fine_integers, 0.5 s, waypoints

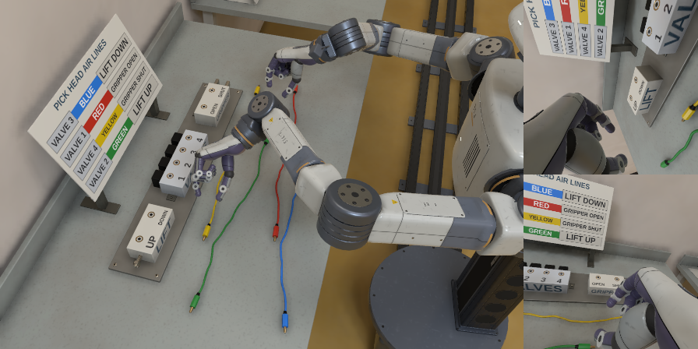R 573 -181 197, 31 27 -91, 85 -51 14, 20, tips 15 22 125, 16 70 126, 6 44 74, -10 40 67, -21 39 60. L 691 143 167, 8 76 -64, -99 10 0, 20, tips 15 -22 125, 16 -70 126, 6 -44 74, -10 -40 67, -21 -39 60. Base. Camera 480 794 1099, 8 -61 -79, -99 -13 -1
57308,-18080,19702,-25838,-15160,-6351,2005,1517,2165,12472,1555,6970,12558,604,4370,7441,-1001,4008,6663,-2094,3911,5974,69058,14282,16660,-15958,17712,7478,1993,1517,-2168,12473,1552,-6963,12556,623,-4359,7450,-1003,-4029,6654,-2097,-3910,5974,0,0,0

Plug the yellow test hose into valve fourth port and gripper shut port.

60793,-27126,17045,-27469,-19541,1099,1259,1477,2670,12380,1511,6697,12527,608,4340,7485,-998,4002,6653,-2141,3913,6018,69073,14246,12906,-15961,17709,7472,1263,1477,-2673,12381,1505,-6706,12542,627,-4356,7459,-1000,-4024,6644,-2144,-3912,6017,-2,-6,-1
